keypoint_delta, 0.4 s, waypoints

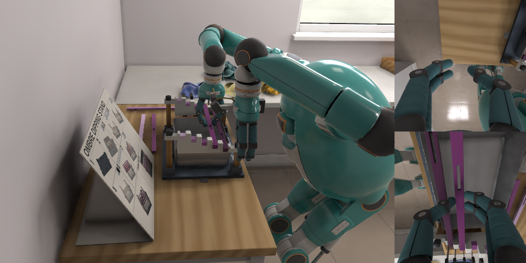R 56 521 1145, -3 100 1, -100 -3 -9, 14, tips 0 -17 146, 12 15 147, -12 14 147. L 120 419 754, 0 100 0, -8 0 100, 27, tips 0 23 146, 12 -22 147, -12 -21 146. Base. Camera 648, 1 44 90, 100 -3 0

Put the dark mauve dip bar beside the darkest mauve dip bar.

R500501500508500501492500499t500497500i500504500m500505500 L500500500500500504501500495t500500500i500500500m500500500 B500500500
